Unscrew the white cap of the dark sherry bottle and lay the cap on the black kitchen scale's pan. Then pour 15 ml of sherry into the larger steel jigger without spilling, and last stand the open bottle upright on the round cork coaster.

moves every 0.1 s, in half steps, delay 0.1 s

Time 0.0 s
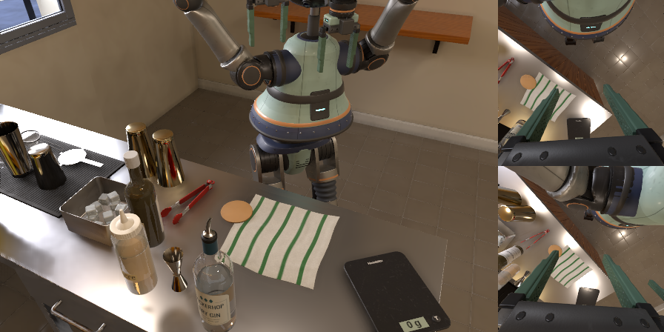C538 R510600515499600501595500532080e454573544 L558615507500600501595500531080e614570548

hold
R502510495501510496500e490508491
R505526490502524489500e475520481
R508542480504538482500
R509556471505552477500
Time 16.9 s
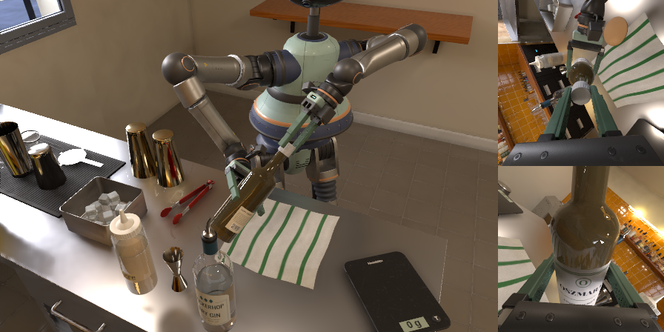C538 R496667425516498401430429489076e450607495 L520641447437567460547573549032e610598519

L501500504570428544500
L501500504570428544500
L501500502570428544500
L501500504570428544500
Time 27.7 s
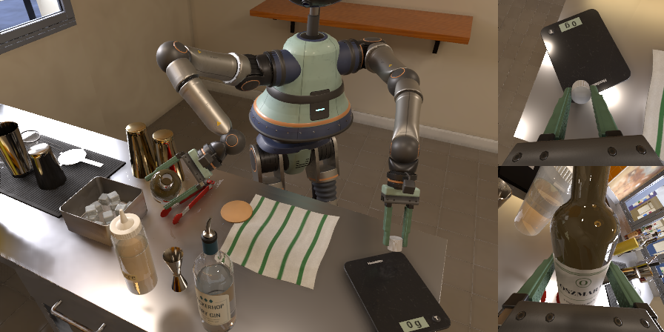C538 R434668439414541472450430551076e447602501 L588693412495587451400499510032e608630510

L502514495
R499494504503502501500
hold
R503494501502500499500
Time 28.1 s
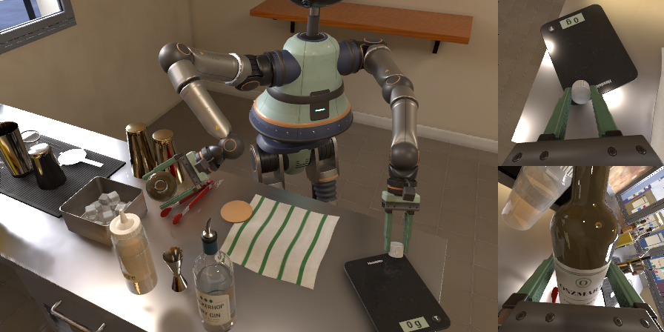C538 R433668440412541476453428550076e448602500 L588695411495587451400500509032e606633510

R503496501
hold
hold
hold
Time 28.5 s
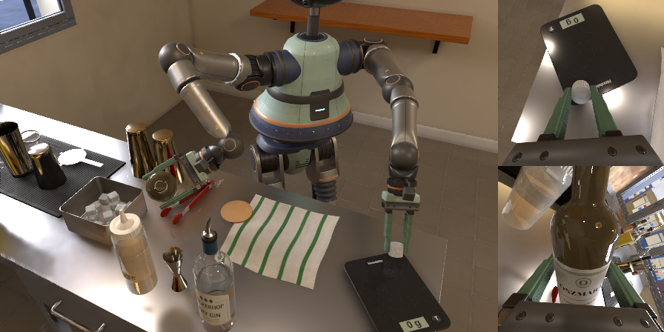C538 R433668440412542476452428550076e448602500 L588695411495587451400500509032e606633510

L504506501
L508514499
L508518499
L504516501
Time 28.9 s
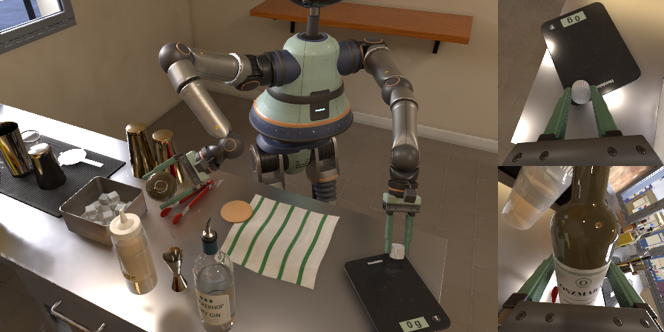C538 R433668440412542476452428550076e448602500 L589698411495587451400500510032e606635510

L503514501
L503514501
L501512502
L501512502500500500500
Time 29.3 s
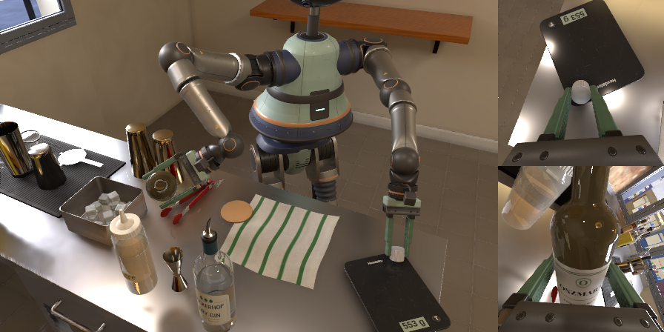C538 R433668441412542476452428550076e448602500 L590699411495587450400500509032e605637510

hold
hold
L501510502
R502494499 L501506502
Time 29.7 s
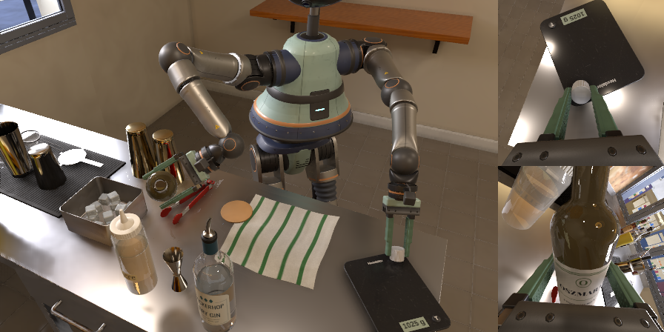C538 R433668440412542476452428550076e448602500 L590699411495586450400500509032e606636510

L501504502
L501502502500500500520
L501500502
hold
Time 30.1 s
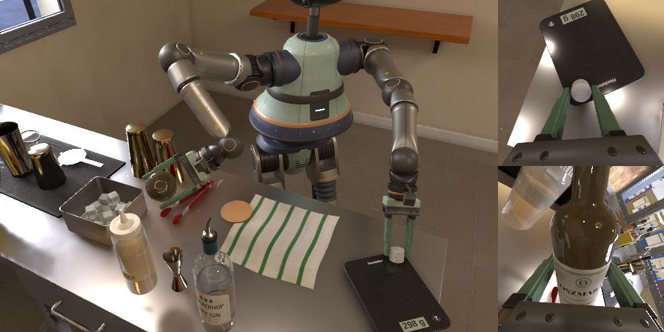C538 R433668440412542476452428550076e448602500 L589699411495587450400500509046e606636510

hold
hold
hold
hold
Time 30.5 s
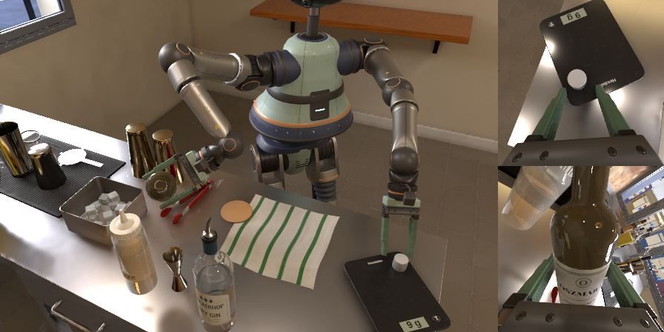C538 R433668440412542476452428550076e448602500 L590699411495587450400500509052e606635510

R503496501505500502500 L502484506
R504500499508500504500 L503466509
R504500499510500503500 L503448514
R504502499511500502500 L498436518500502500500
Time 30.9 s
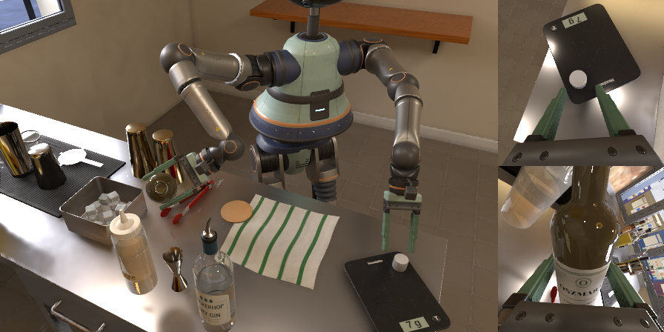C538 R433669440412541478453425547076e450602499 L590693412495586450400500509052e611629510

R503502497511500502500 L491418518497504499500
R503502497512500504500 L486408515497508497500
R504502499512500504500 L480402515494510496500
R504502499514500504500 L472400516492510494500
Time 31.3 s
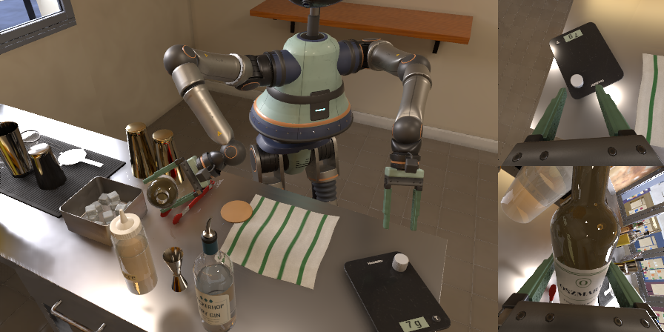C538 R433670439411541482455420540076e453602496 L587673415495585448401503514052e616615513

R503502501514500504500 L466400518490510491500
R503504501512500504500 L464402519490510489500e484438522
R501504502512500504500 L460402518490510489500e477440525
R501504504512500504500 L458404521488510489500
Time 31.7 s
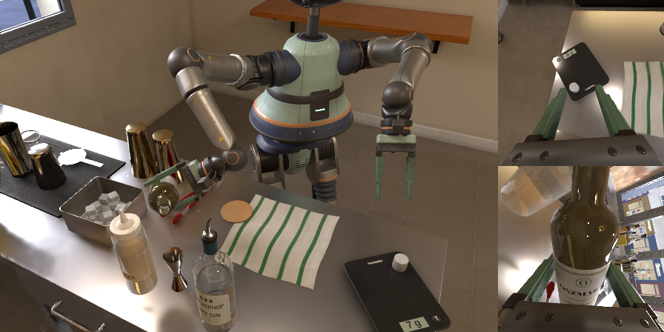C538 R433672439409540486458416533076e455603493 L579652419497581441403512521052e613601518

R501504504512500504500 L458404521488510489500
R502504506514500504500 L460404520487510487500
R502504506514500504500 L463404521485510488500
R500504506511500502500 L465402522485512488500
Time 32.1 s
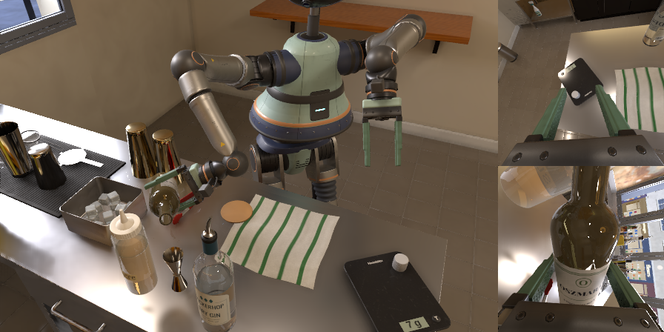C538 R433674439408539490460412525076e458604491 L570631423499575433406523527052e608591524

R500504506511500502500 L467400522483512487500
R500504506512500504500 L471398520481512487500
R500504506512500504500 L475396521479512488500
R502500506 L477394520479512488500
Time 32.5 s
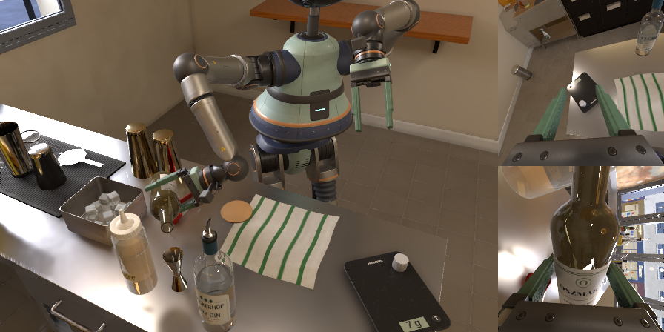C538 R433676440408538493462409517076e459606489 L563608427499565424412536531052e605583530

R503496503504498501500 L477396520480512486500
L475396519480510484500
L476404517482506485500
L479414513485504486500
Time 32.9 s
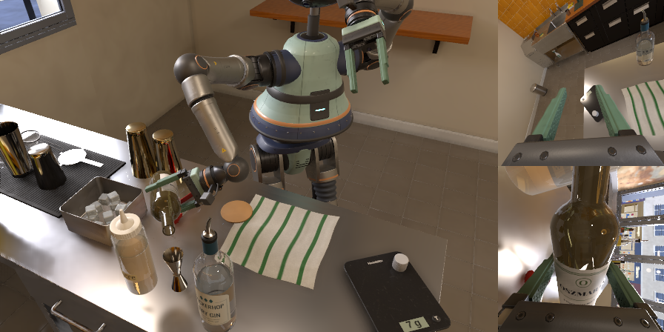C538 R433677441408538493462409516076e459606489 L558586431500553415419549531052e599579535

L484434510488502489500
L490454508491502492500
L496476506
hold
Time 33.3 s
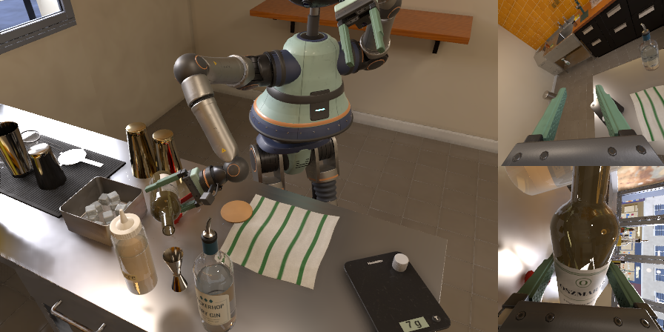C538 R433677441408538493462409516076e459606489 L555576433502548412423556529052e593578537

hold
hold
hold
hold
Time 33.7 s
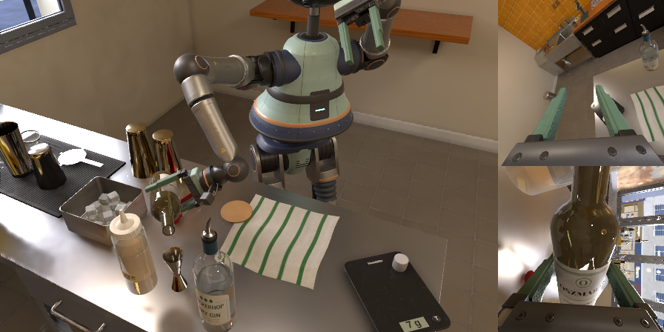C538 R433677441408538493462409516076e459606489 L555576433502548412422556529052e593578537

L504500501
hold
hold
hold
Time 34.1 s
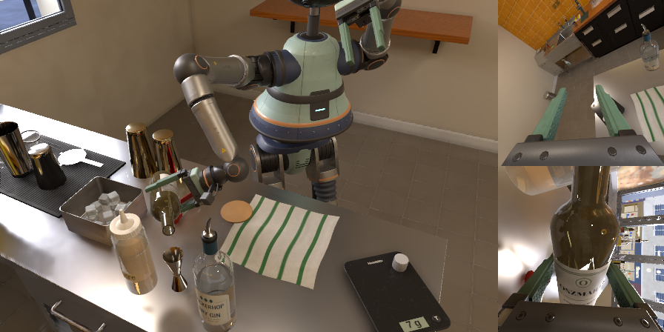C538 R433677441408538493462409516076e459606489 L555576432502548412422556529052e594578537

R503494503503500501500
R506494504503500503500
R506496504505500502500
R503498503507500502500
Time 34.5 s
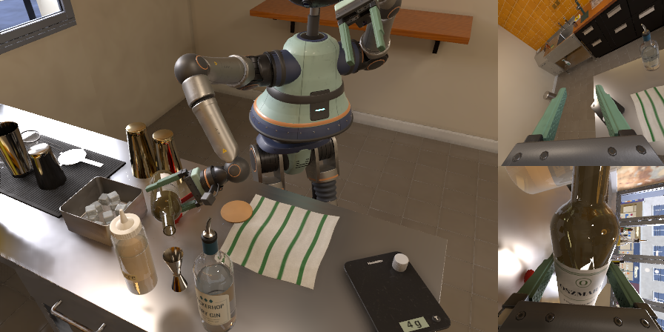C538 R433677441407537494463408514076e460606489 L555576432502548412422556529052e594578537

R501500502507500502500
R501500502507500502500
R501500502509500501500
R503502503510500503500
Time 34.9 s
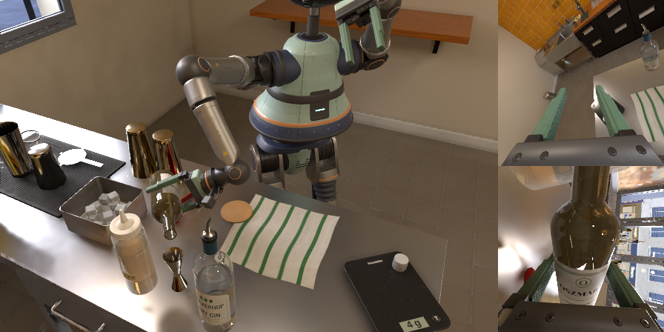C538 R433678441407536496464407509076e461606488 L555576432502548412422556529052e594578537

R503502501508500504500
R503500501505500502500
R503498501504500501500
R503498501504500501500
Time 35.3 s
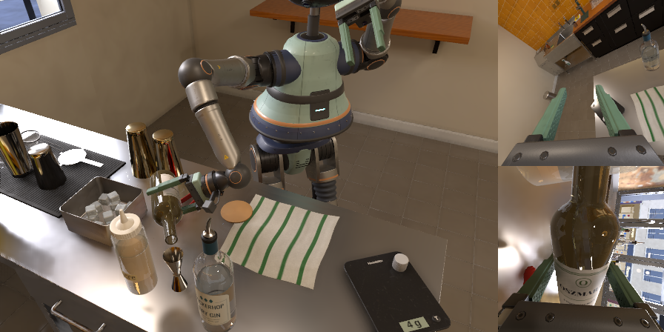C538 R433679441406535497465407506076e462608486 L555576432502548412422556529052e594578537

hold
hold
hold
R501494504
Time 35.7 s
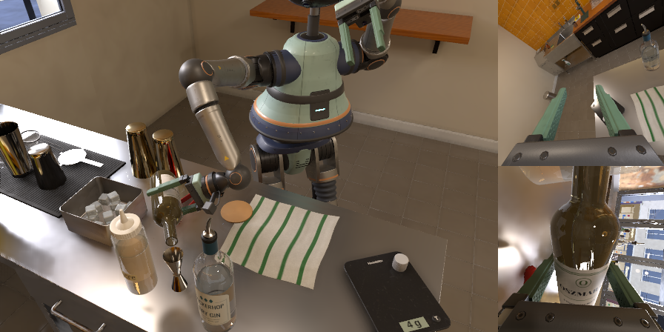C538 R433679441406535498465406505076e463608486 L555576432502548412422556529052e594578537

hold
hold
hold
hold
